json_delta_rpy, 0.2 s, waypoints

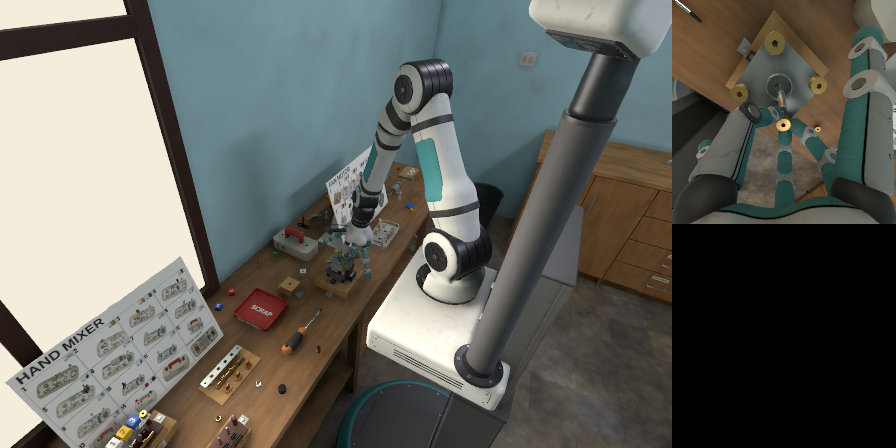R 408 -171 121, 14 2 -99, -21 -98 -4, 13, tips 0 -15 147, 101 -33 139, 8 11 147, -8 13 147, -102 -34 138. Base. Camera -21 662 958, 41 -69 -60, -85 -52 2

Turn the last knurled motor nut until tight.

{"arm": {"position": {"x": -0.5, "y": 0.9, "z": 0.2}, "rotation": {"roll": 0.0, "pitch": 0.1, "yaw": -8.6}, "grip": 0.00, "thumb": {"thumb_x": 0.0, "thumb_y": 0.5, "thumb_z": -0.5}, "index": {"index_x": 2.4, "index_y": -0.6, "index_z": -1.7}, "middle": {"middle_x": -0.5, "middle_y": -0.5, "middle_z": -0.5}, "ring": {"ring_x": 0.0, "ring_y": -0.9, "ring_z": -0.5}, "little": {"little_x": -3.0, "little_y": -1.0, "little_z": -2.0}}}
